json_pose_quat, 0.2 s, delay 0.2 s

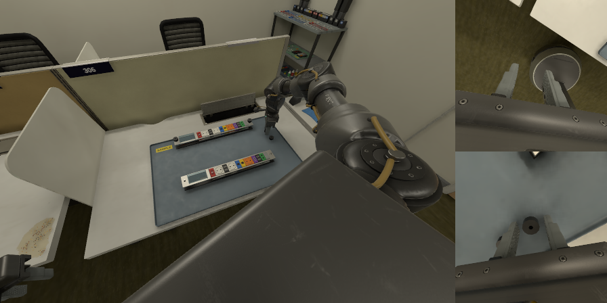R 507 -630 25, 0 0 -100, 75 -66 0, 42. L 360 350 207, 0 0 -100, 0 -100 0, 42. Base. Head -36 53. Camera 110 -44 686, 49 -36 -80, -59 -81 0
{"right": {"position": [0.507, -0.630, 0.025], "rotation": [0.001, 0.911, 0.413, 0.001], "gripper": 0.042}, "left": {"position": [0.360, 0.350, 0.207], "rotation": [0.001, 1.000, 0.001, 0.000], "gripper": 0.042}, "base": [0.000, 0.000, 0.000], "head": [-0.631, 0.922]}

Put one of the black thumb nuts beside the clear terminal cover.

{"right": {"position": [0.506, -0.630, 0.025], "gripper": 0.002}}
